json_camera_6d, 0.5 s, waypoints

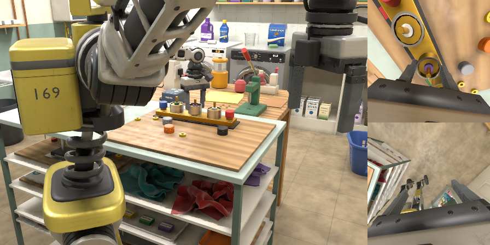R 214 -17 537, 0 94 34, 33 32 -89, 110. L 46 -69 1386, 0 94 34, -91 15 -39, 57. Base. Camera 482, 0 -94 -34
{"right": {"position": [0.214, -0.017, 0.537], "rotation": [0.946, -0.114, 0.305, 0.325, 0.321, -0.889], "gripper": 0.110}, "left": {"position": [0.046, -0.069, 1.386], "rotation": [0.418, 0.310, -0.854, -0.908, 0.146, -0.392], "gripper": 0.057}, "base": [0.000, 0.000, 0.000]}

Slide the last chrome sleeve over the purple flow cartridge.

{"right": {"position": [0.214, -0.017, 0.537], "rotation": [0.946, -0.114, 0.305, 0.325, 0.321, -0.889], "gripper": 0.110}, "left": {"position": [0.047, -0.062, 1.388], "rotation": [0.419, 0.310, -0.853, -0.908, 0.147, -0.393], "gripper": 0.047}, "base": [0.000, 0.000, 0.000]}
